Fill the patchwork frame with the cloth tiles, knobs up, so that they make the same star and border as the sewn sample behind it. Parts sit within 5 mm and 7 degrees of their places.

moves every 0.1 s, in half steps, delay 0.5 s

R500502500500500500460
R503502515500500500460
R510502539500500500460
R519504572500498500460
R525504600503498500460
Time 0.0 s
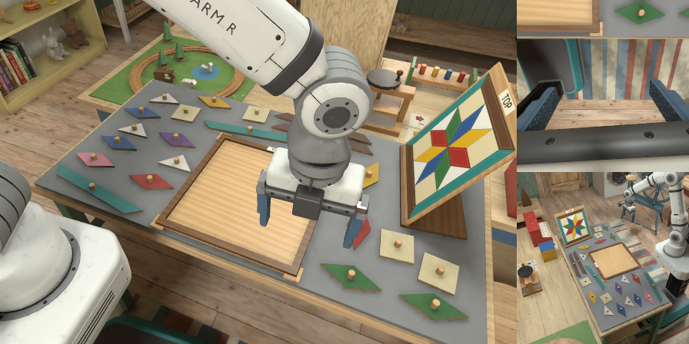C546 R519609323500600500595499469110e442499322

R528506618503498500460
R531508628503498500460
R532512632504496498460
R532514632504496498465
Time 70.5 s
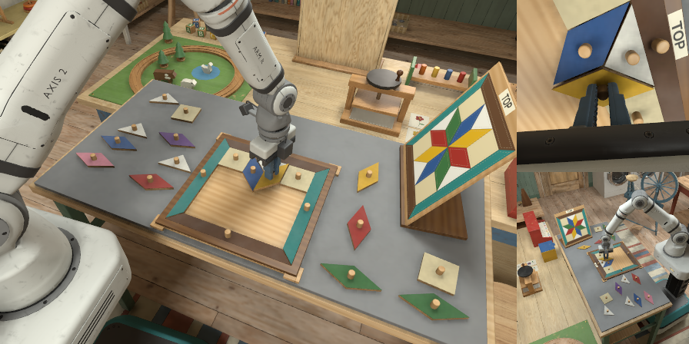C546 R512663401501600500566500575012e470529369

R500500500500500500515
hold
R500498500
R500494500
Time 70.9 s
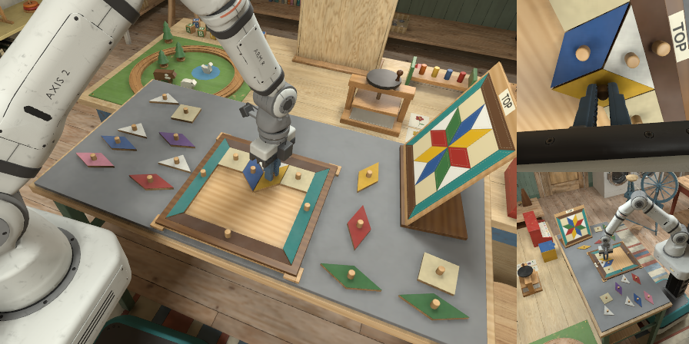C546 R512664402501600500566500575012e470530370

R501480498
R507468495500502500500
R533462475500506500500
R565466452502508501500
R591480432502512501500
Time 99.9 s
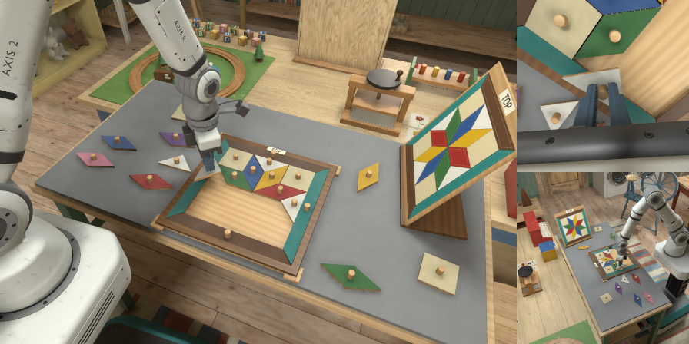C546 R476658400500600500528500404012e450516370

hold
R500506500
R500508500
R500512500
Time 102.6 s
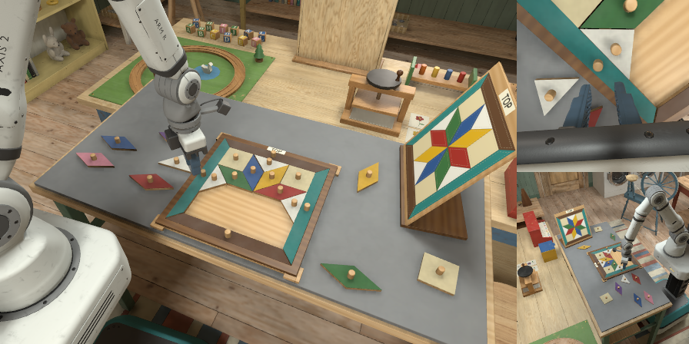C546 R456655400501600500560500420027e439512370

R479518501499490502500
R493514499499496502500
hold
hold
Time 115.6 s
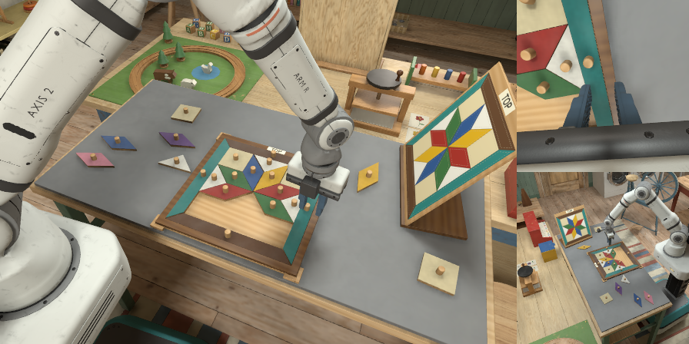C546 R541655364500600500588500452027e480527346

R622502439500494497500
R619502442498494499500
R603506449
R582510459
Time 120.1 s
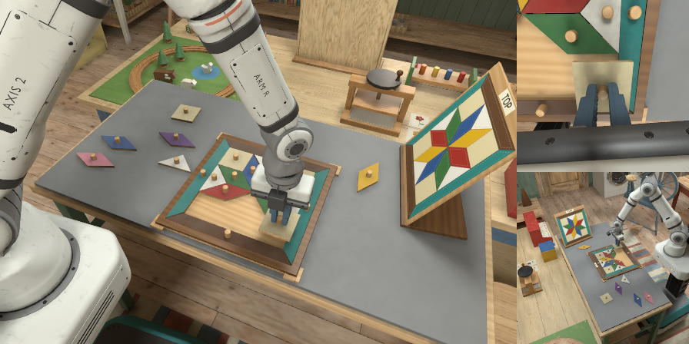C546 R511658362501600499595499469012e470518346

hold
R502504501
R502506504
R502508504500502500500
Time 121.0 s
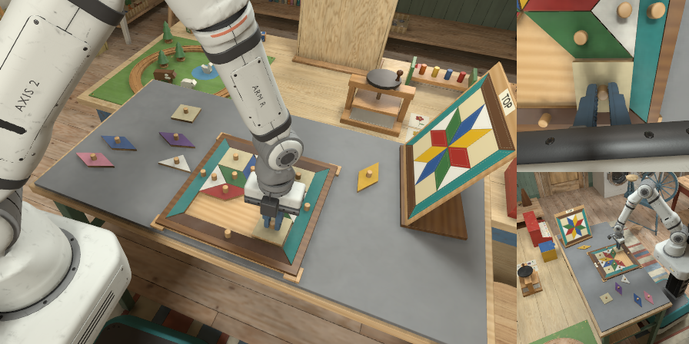C546 R511662363500600500595499468012e473521348

hold
R500504500
hold
hold
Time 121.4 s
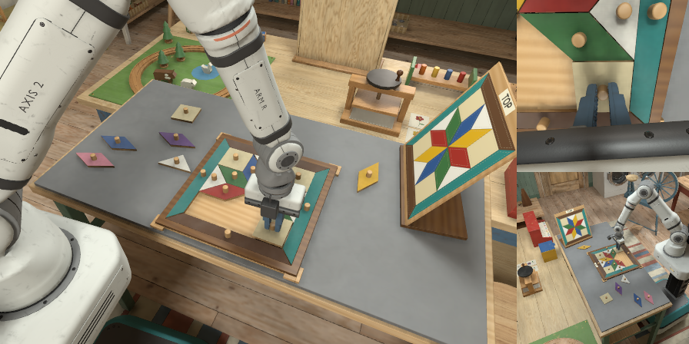C546 R512663363501600500595499468012e474522348

hold
R500500500500500500515
hold
R500498500
R500494500
R499478502
R495464509
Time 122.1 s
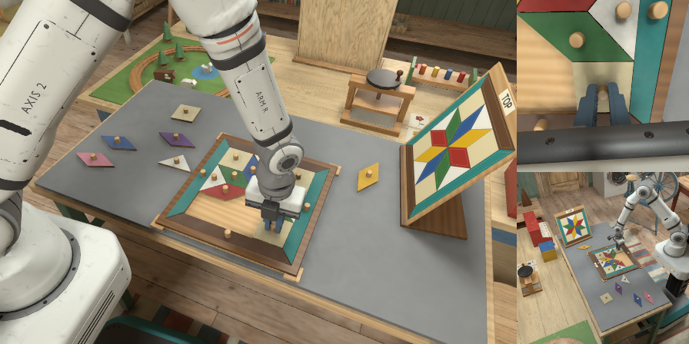C546 R512664362501600500595499468012e474522348

R476460542500498500500
R453470580
R436484611500496500500
R432496620
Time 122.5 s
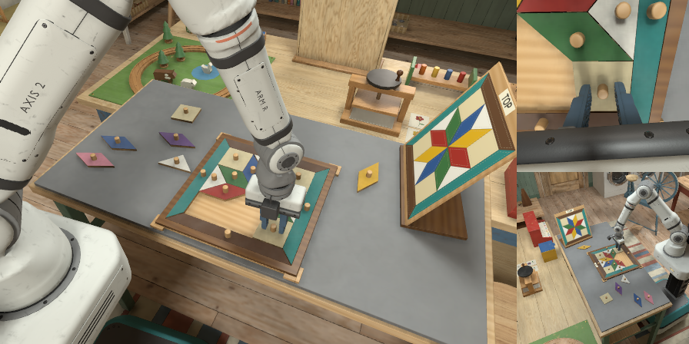C546 R512662362500600500595499468027e473521348

R429502623502496501500
R429502625502496501500
R429502625502496501500
R429502625502496501500
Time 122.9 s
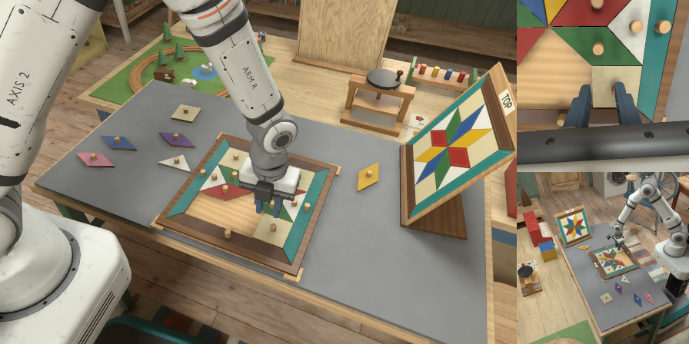C546 R504655376501600499595499469027e464517354

R429504625502496501500
R429504625500496500500
R429504625500496500500
R429502625502496501500
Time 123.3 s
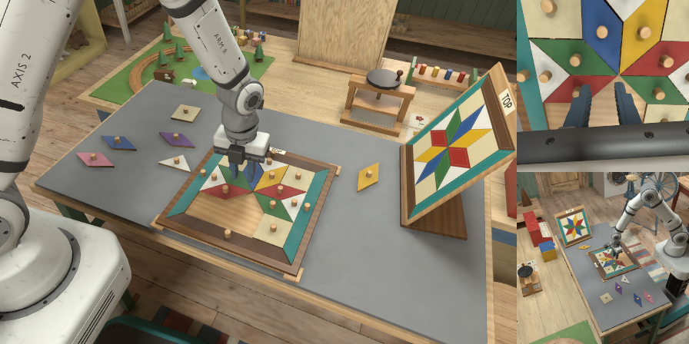C546 R490655401501600500596499472027e455518368

R429502625502496501500
R431502624503496500500
R431504624503496500500
R433504618502496501500
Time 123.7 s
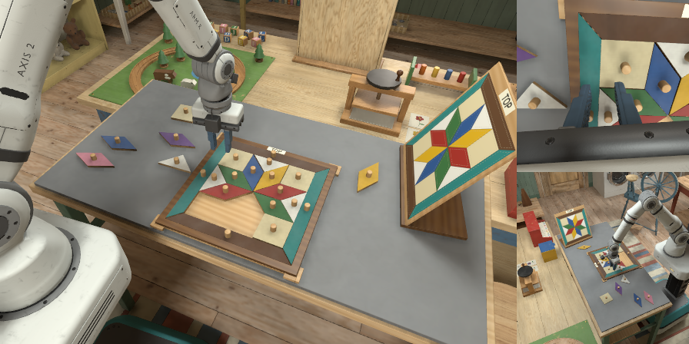C546 R475655426501600499597499474027e446522381

R440506603
R452508585
R469514554
R485518529
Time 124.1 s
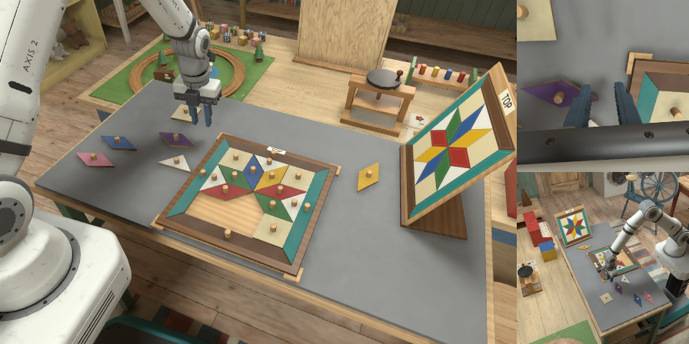C546 R461655452501600500597499477027e437529393

R495516509
hold
R500502500
hold
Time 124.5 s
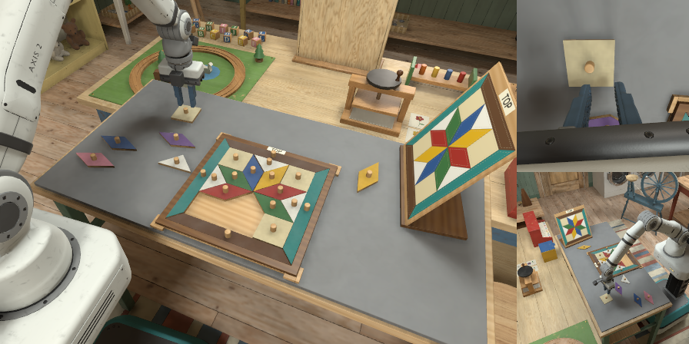C546 R451656468501600500598499478027e431538402

hold
hold
R500514500500498500497
R500528500
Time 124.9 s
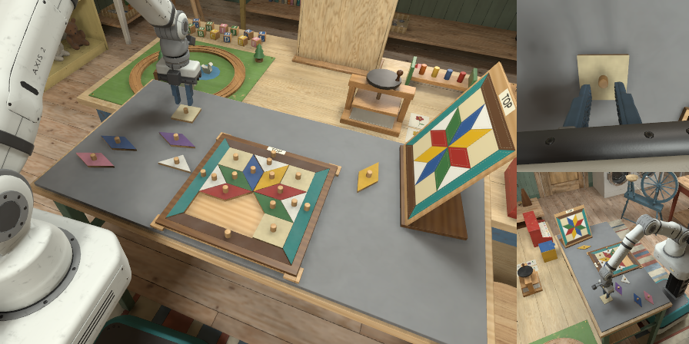C546 R450658471500600500598500478027e431539403

R500534500
R500528500501500498497
R501520498
R500516500500500500497
R500510500
R500508500500500500497
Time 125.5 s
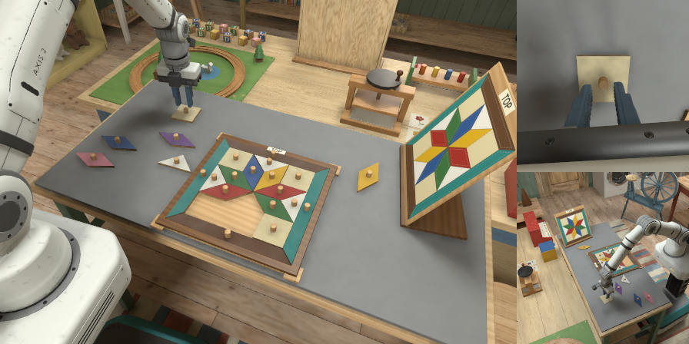C546 R450662471500600500598500479024e431542405

hold
R500502500500500500497
hold
R500502500500500500497
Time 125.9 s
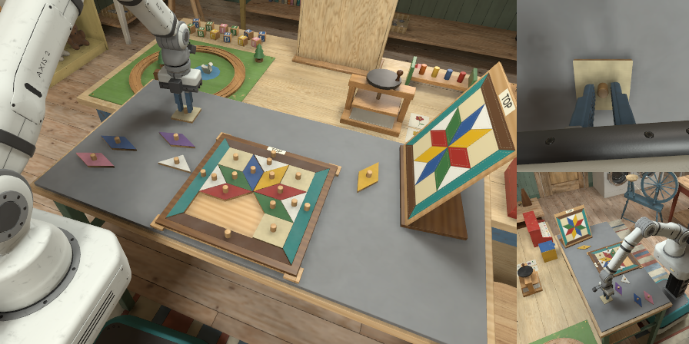C546 R450665471501600500598499479018e432543406

hold
R500492500500500500494
R500472500500500500494
R503452484500500500494
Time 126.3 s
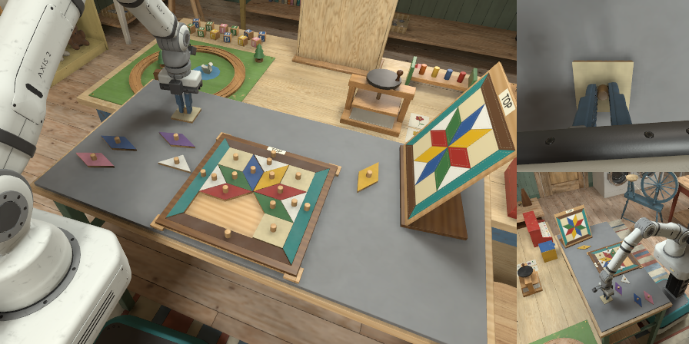C546 R450665471501600500598499479013e432544406

R508436458500502500500
R519444423
R527466393500504500500
R531492376
R532500371499504502500
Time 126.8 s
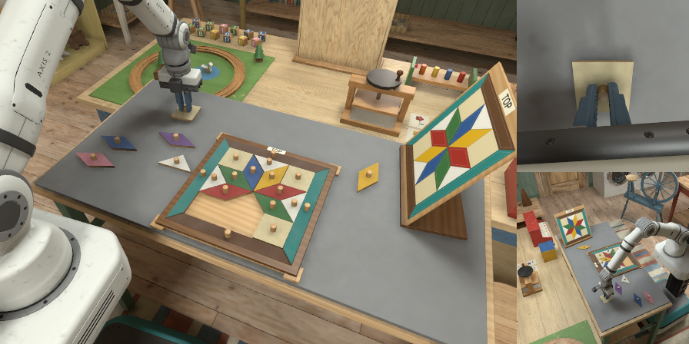C546 R450660470501600500598499479012e431540404

R532502369499504502500
R532502369498506499500
R532502369498506499500
R532502371
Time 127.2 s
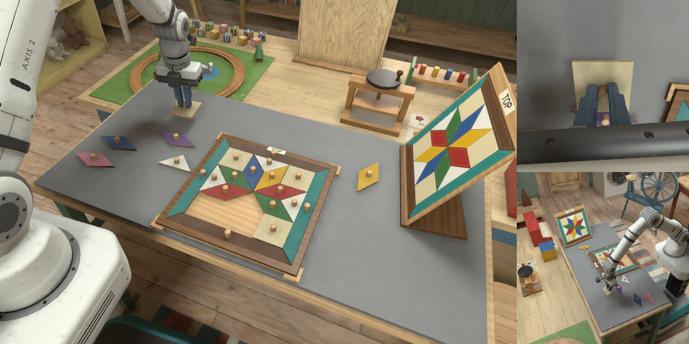C546 R454652454501600501597500477012e434526391

R532502371499504502500
R530502370498506499500
R530502370498506499500
R531504373
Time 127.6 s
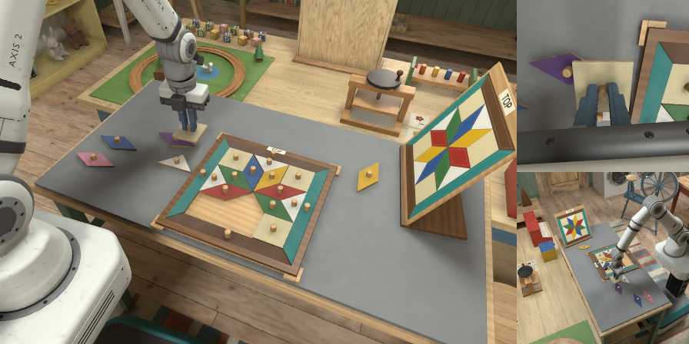C546 R461652427501600501597500474012e438517379

R528516392
R522532415498502499500
R514542447
R506540477
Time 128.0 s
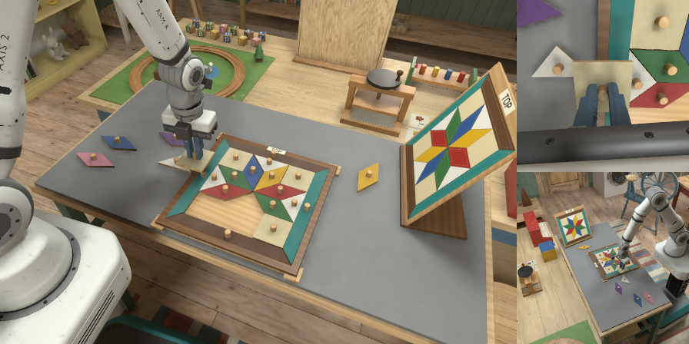C546 R468653398500600501595500470012e443511367

R501530496
hold
hold
hold
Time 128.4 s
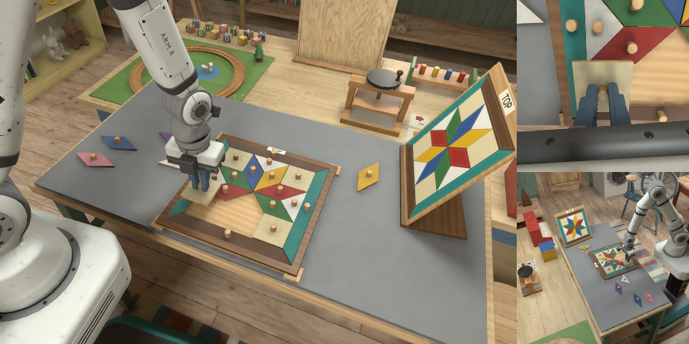C546 R472656381501600501595500469012e451512361

R500506500
R501510498
R501514498499502502500
R500514500
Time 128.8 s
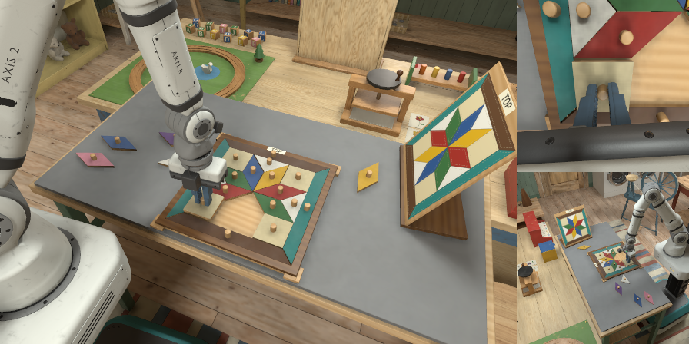C546 R472661379501600500595499469012e454514363

R499512502500500500500
R499510502
hold
hold
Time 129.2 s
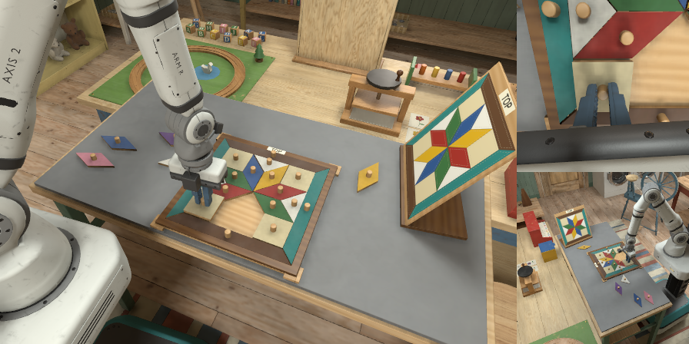C546 R473662379501600500595499469012e455515364

hold
R500500500500500500515
hold
R500498500
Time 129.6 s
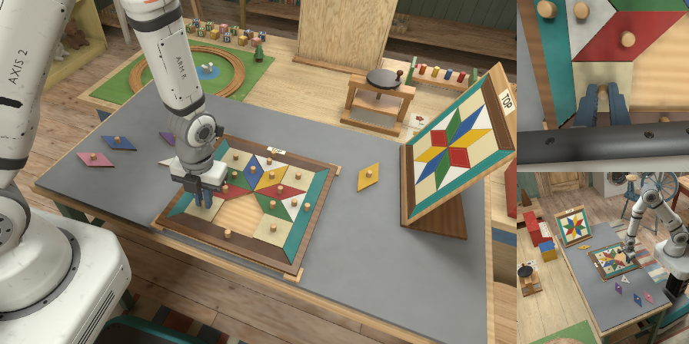C546 R472664379500600500595500469012e456516365

R500494500
R497480500
R492468504
R467462528500496500500
R440468555500490500500
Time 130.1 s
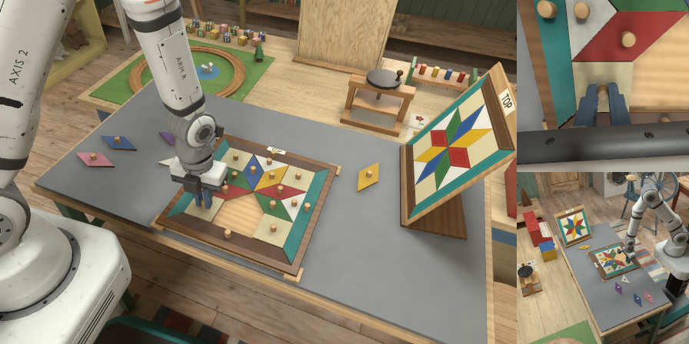C546 R472664379500600500595500469019e456516365

R416482576500484500500
R406494584500482500500
R401500587502480501500
R400502589502476501500
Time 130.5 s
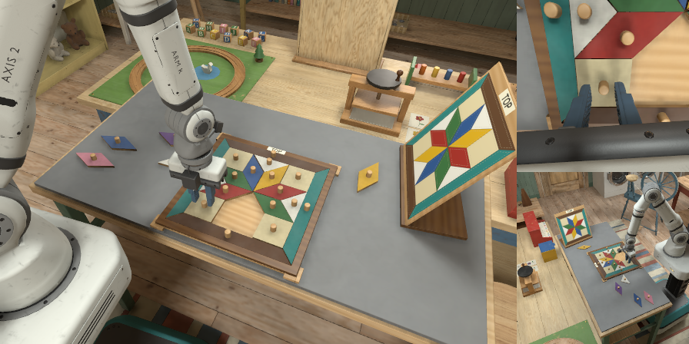C546 R471659380501600500595499469027e450512362

R399504590502476501500
R399504590502476501500
R399504590500476503500
R400502589500476503500
